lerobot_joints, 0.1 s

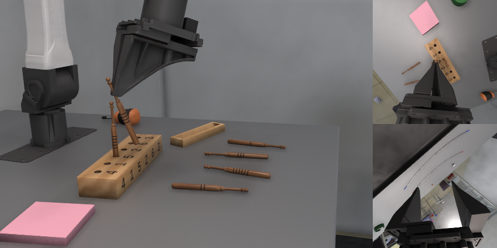R joints -32 -13 125 49 49 -13, 319 -338 117, 57 42 -71, 3 85 53, 75. L joints 6 2 106 78 71 61, 286 183 133, -13 -31 -94, -83 55 -7, 2. Camera 593 -291 233, -39 88 -26, 92 40 -4
{"right_j1.pos": -32.0, "right_j2.pos": -13.5, "right_j3.pos": 124.9, "right_j4.pos": 48.6, "right_j5.pos": 49.0, "right_j6.pos": -12.8, "right_grip.pos": 100, "left_j1.pos": 6.5, "left_j2.pos": 1.9, "left_j3.pos": 105.5, "left_j4.pos": 78.1, "left_j5.pos": 71.5, "left_j6.pos": 61.5, "left_grip.pos": 3}

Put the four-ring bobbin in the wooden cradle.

{"right_j1.pos": -32.0, "right_j2.pos": -13.5, "right_j3.pos": 124.9, "right_j4.pos": 48.6, "right_j5.pos": 49.0, "right_j6.pos": -12.8, "right_grip.pos": 100, "left_j1.pos": 3.7, "left_j2.pos": -1.2, "left_j3.pos": 106.6, "left_j4.pos": 75.9, "left_j5.pos": 78.2, "left_j6.pos": 62.2, "left_grip.pos": 0}
